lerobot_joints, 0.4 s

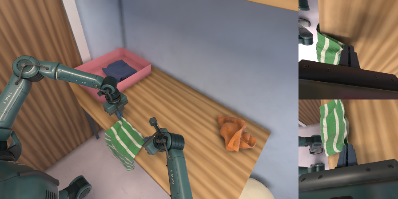R joints 90 43 -85 91 -63 64 -49, 516 -84 824, 4 64 -77, 100 0 6, 2. L joints 123 23 -128 86 -55 66 137, 518 112 816, 5 -10 -99, 100 0 5, 3. Torso joints 181. Base. Camera 252 -340 1475, 50 47 -72, 70 -72 2
{"right_j1.pos": 90.1, "right_j2.pos": 42.9, "right_j3.pos": -85.2, "right_j4.pos": 90.5, "right_j5.pos": -63.5, "right_j6.pos": 64.1, "right_j7.pos": -48.7, "right_grip.pos": 2, "left_j1.pos": 123.2, "left_j2.pos": 22.9, "left_j3.pos": -127.6, "left_j4.pos": 86.5, "left_j5.pos": -54.8, "left_j6.pos": 65.8, "left_j7.pos": 137.2, "left_grip.pos": 2, "t1.pos": 180.8, "forward.pos": 0.0, "left.pos": 0.0, "turn_left.pos": 0.0}

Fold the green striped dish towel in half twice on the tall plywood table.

{"right_j1.pos": 90.0, "right_j2.pos": 42.1, "right_j3.pos": -85.1, "right_j4.pos": 89.0, "right_j5.pos": -63.3, "right_j6.pos": 64.5, "right_j7.pos": -49.4, "right_grip.pos": 2, "left_j1.pos": 122.6, "left_j2.pos": 22.5, "left_j3.pos": -127.4, "left_j4.pos": 85.0, "left_j5.pos": -54.6, "left_j6.pos": 66.1, "left_j7.pos": 136.5, "left_grip.pos": 0, "t1.pos": 180.8, "forward.pos": 0.0, "left.pos": 0.0, "turn_left.pos": 0.0}
